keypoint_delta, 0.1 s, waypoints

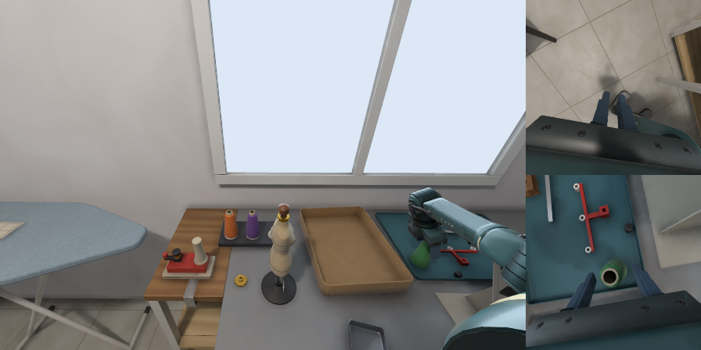R 546 562 479, 40 92 1, 0 1 -100, 64. L -344 963 -176, -6 98 21, 66 -12 75, 15. Base. Camera 1450, 0 51 86, 100 0 0

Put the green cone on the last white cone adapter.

R501499500498500492500499509 L500500500500500501500500501 B500500500
